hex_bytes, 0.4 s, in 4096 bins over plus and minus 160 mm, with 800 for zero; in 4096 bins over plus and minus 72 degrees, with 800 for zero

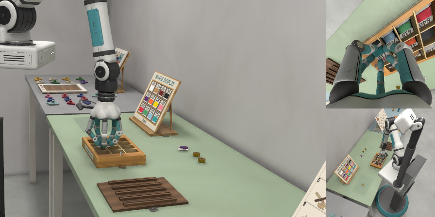R -179 462 1513, 0 100 1, 93 0 38, 32, tips 0 -26 145, 23 -8 146, 14 19 146, -13 19 146, -22 -7 146. Base. Camera 1394, 1 21 98, 100 -6 0

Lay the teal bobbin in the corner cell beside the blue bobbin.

7A07E085C7FD7FF81AE45800800800800800800800800800800800800800800800800800800
